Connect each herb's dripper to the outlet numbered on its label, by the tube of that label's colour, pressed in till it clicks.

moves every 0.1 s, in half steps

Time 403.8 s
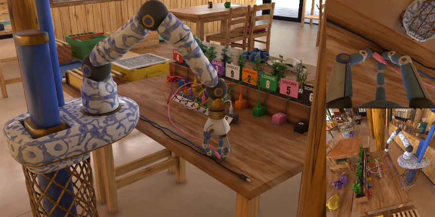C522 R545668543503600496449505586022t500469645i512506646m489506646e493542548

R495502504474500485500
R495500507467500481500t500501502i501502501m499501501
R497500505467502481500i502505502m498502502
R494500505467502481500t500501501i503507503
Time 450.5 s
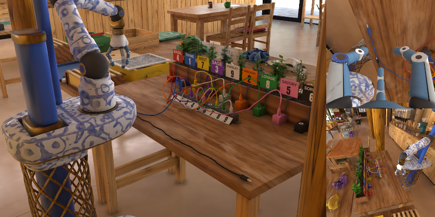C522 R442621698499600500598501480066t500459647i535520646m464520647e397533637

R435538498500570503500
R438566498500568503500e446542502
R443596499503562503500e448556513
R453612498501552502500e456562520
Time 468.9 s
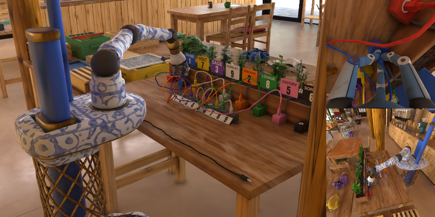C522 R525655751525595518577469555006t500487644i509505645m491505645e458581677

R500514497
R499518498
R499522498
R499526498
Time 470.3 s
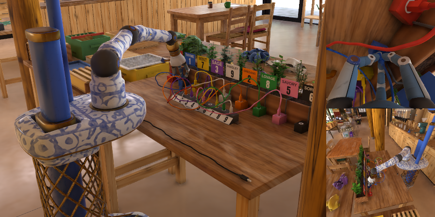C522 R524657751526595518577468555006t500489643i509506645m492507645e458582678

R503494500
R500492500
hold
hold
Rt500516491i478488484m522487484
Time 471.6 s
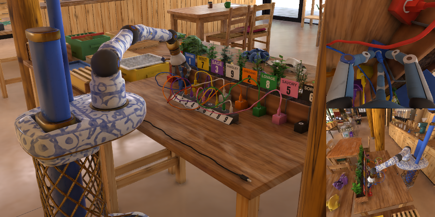C522 R525656751525595518577469556028t500476645i519511646m482511646e458581677

Rt500482501i516510501m483509501
Rt500490500
Rt500497500
Ri503501500
hold
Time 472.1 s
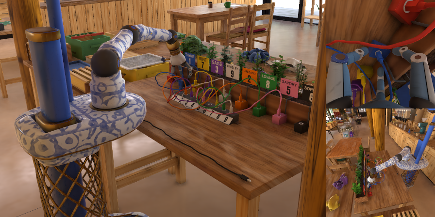C522 R525656751525595518577469556064t500460646i535520647m465520647e458581677

hold
hold
R497488497
R493466492498500504500
R483442483495500510500
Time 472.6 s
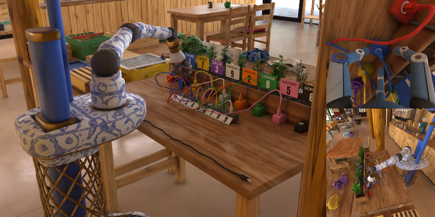C522 R523652750523596517578471556064t500460646i535520647m465520647e458579677

R468428472489500515500e489458494
R456416461484500519500
R449404457483500523500
R451396453484502522500
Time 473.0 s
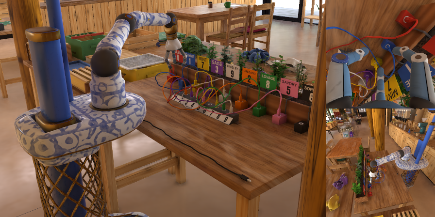C522 R514633742510599508581487558064t500460646i535520647m465520647e456568675

R455390451488508516500
R451400450491520511500
R445422442495534507500e434436475
R439450439495544504500
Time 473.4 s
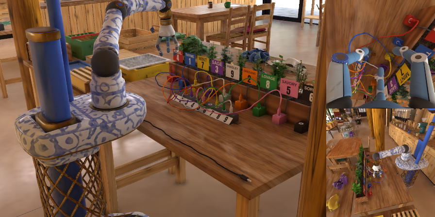C522 R503615731504600503590495543064t500460646i535520647m465520647e447553670

R436476442495550504500
R437498449497552503500
R437508452497552503500
R437512452498552504500e428486478
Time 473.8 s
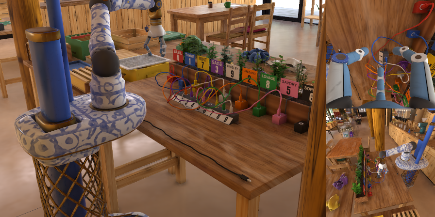C522 R490614720502600501600498507064t500460646i535520647m465520647e431545664

R438514453498550504500
R438516453498550504500
R438514453498550504500
R438512453500550503500
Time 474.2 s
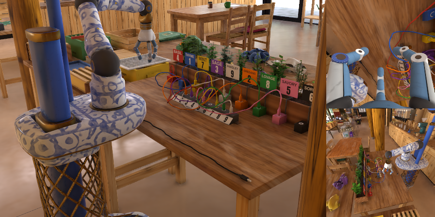C522 R476617710499600501596501471064t500460646i535520647m465520647e417542658

R439514455498550501500e436498469
R442514458500548503500e440504470
R447512461500542503500
R458510467500534503500
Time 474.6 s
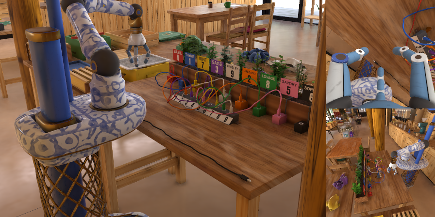C522 R464620701498600502581502441064t500460646i535520647m465520647e404541651

R468508475498528501500
R480504486498518501500
hold
R499500498
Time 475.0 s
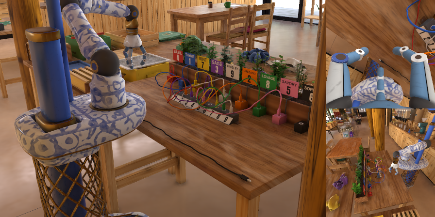C522 R461621699498600502574503432064t500460646i535520647m465520647e400541648

hold
hold
B498498500
B493491500
B485482500
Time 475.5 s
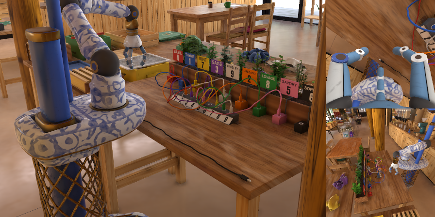C522 R461621698498600502574503433064t500460646i535520647m465520647e400541646

B478474500
B473468500
B471465500
B470465500
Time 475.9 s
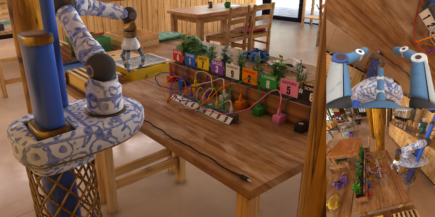C522 R459621681498600502574503433064t500460646i535520647m465520647e398541630

B473468500
B478474501
B485482501
B492491500
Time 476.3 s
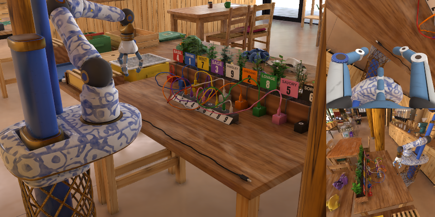C522 R458621666498600502574503433064t500460646i535520647m465520647e397541615

hold
hold
hold
hold
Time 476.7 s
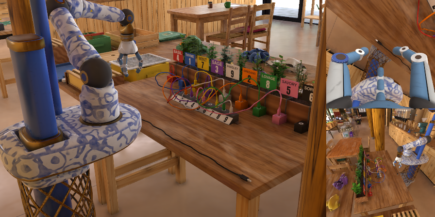C522 R458621665498600502574503433064t500460646i535520647m465520647e397541614

hold
hold
R496518495500502500500
R494540490500506500500
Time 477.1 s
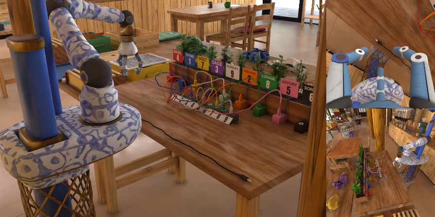C522 R457624665498600502573503432064t500460646i535520647m465520647e396542614

R491560487500508500500
R488572484500508500500
R486582481501510502500e482532513
R484588479503512500500
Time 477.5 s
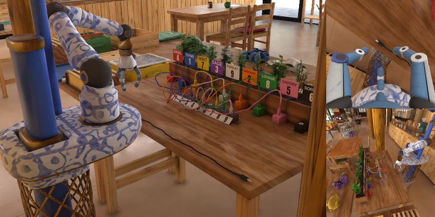C522 R455640661497600502568503427064t500460646i535520647m465520647e394547616

R486584481502512499500
R487574482500510500500
R491558487500508500500
R494544490e492522509
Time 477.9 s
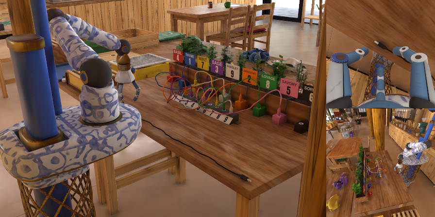C522 R452654658498600502563503422064t500460646i535520647m465520647e392553619

R495522494500502500500e494516505
R499506498
hold
hold
Rt500509500i491495500m509495500
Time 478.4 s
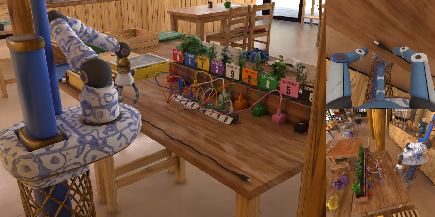C522 R452656658498600502563503422064t500460646i535520647m465520647e391555620

Rt500510500i487493501m512493501
Ri487493501m512493501
Ri487493500m513493500
Rm509495499
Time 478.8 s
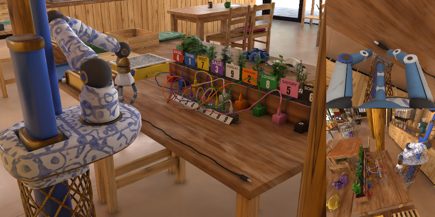C522 R452656658498600502563503422038t500470646i522513648m477513648e391555620

Ri495497499
hold
hold
hold
R504516502500502500500
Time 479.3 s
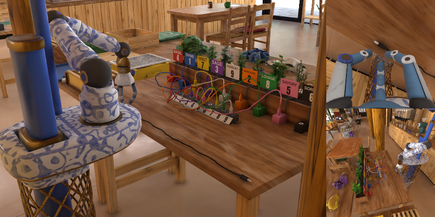C522 R452656658498600502563503422030t500470646i517510647m483510647e391555620

R510530505500504500500
R512538505500504500500
R512536505501504502500
R508528503
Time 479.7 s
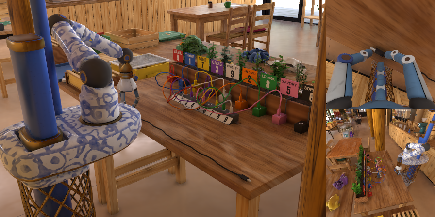C522 R454664659497600503560504420030t500470646i517510647m483510647e393559624

R504522502502502499500
R500514500e495516504
R499512498
R499510498t500500501
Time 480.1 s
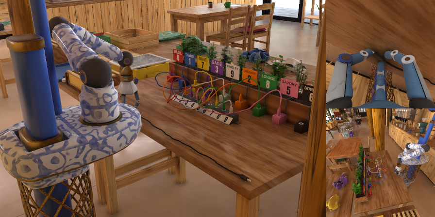C522 R454667659498600503560504420030t500470646i517510647m483510647e393562626

R500510500
hold
R502506499
hold
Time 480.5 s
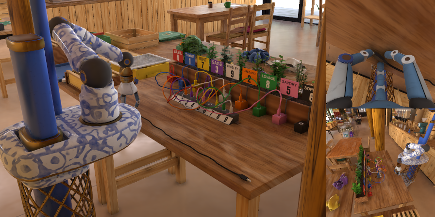C522 R454668659498600504560504420029t500470646i517510647m483510647e393562626

hold
Ri497498500m503498500
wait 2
Ri497498500m503498500
hold
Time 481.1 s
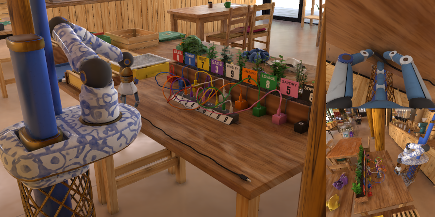C522 R454668659498600504560505420024t500470647i514508647m487507647e394562626

Ri497498500
Ri496498499m502499500
Ri495498499m503499499
Ri495498498m504499499
Ri494498498m505498499
Ri494498497m506498498
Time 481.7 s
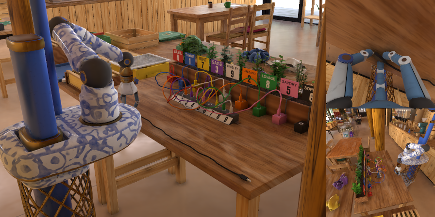C522 R454668659498600504560505420023t500470647i512507647m488507647e394562626

Ri495498497
R502506499498500501500
R502504496509500508500
R503504495520500517500
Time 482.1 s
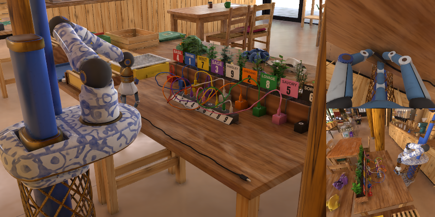C522 R454668659495600507560508420022t500470647i512506647m489506647e395560626

R503502495527500522500i499501500e548474516
R505500496530500522500m503499499
R505500496531500523500i499502501
R505500496531500523500
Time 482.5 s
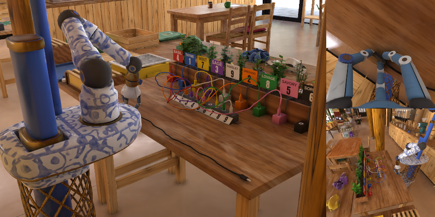C522 R455667658480594527556534425022t500470647i512506646m489506646e406555630

R503498495531500523500m503500499e560508530
R503498495530500522500m504500499
R505500496531500523500i498501500
R505500496531500523500i497500499m503500499
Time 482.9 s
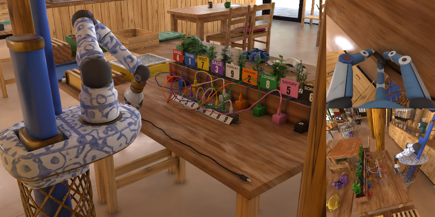C522 R455667658465582547549558435022t500470647i513507648m490506647e419558636

R506500495531500523500m502500499
R503498495529500525500e577544528
R503500495529500525500i498500500
R503500495528500520500
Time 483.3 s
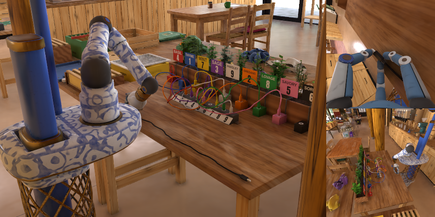C522 R455666658453563562537578450021t500470647i512508647m490506646e435566642

R505500496519500513500m501501500
Ri498499500
hold
hold
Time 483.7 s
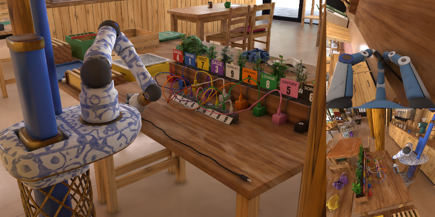C522 R456666657450555567533584456021t500470647i512508648m490507646e442570643

hold
Rt500504499i497498498m499499500
Rt500507499
hold
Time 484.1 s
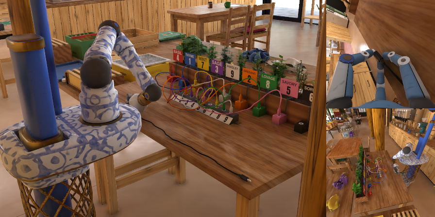C522 R456666657450555567533584456020t500472647i511507648m489506647e442570643

Rt500505500
Rt500504501m501500500
Rt500504501
Rt500505500
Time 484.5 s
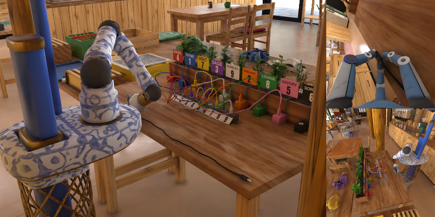C522 R456666657450555567533584456015t500478647i510506647m488506647e441570643

Rt500507500
Rt500508497i491495495m509495495
Rt500519489i475485481m526486481
Rt500529479i464478464m537479464
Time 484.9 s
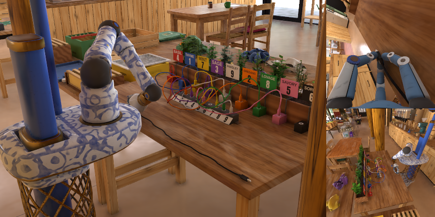C522 R456666657450555567533584456009t500484646i509505646m490505646e441570643

Rt500532477i462478460m539478460
R500498500t500531478
R500494500m538479462
R500488500496500498500t500530479
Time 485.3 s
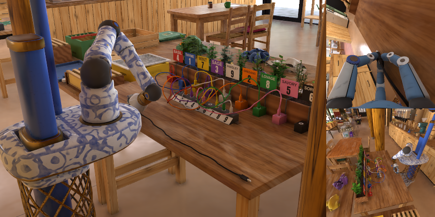C522 R456665657450555567533584456006t500485645i508505645m491504645e441569643

R500478500489500494500m538480462
R498468501484500487500e446446481
R498460501480500483500e431434470
R497454503477500483500e428428459
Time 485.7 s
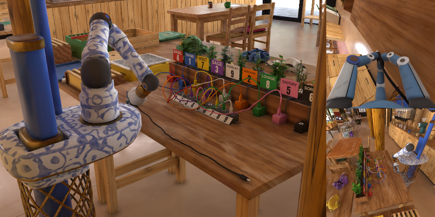C522 R456660657455565561539576448006t500485645i508505645m491505645e432559639

R498454501478500484500e435432456
R498460501481500484500e444444456
R500476500489500491500
R500490500
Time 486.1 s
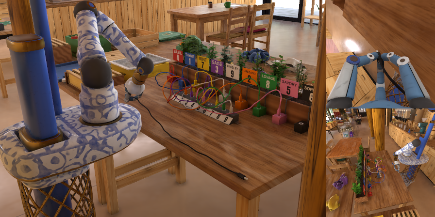C522 R455652657462576552546564439006t500485645i508505645m491505645e421547631

Ri462480461
hold
hold
hold
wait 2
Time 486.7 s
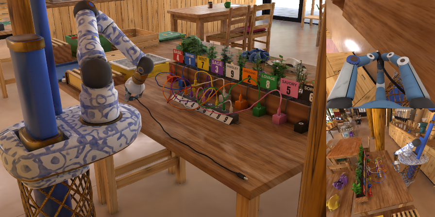C522 R456652657462576552546564439006t500485645i508505645m491505645e421547631

hold
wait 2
R506478500495502497500
R514454501489506494500m539481461
R521432500487510491500e467446447
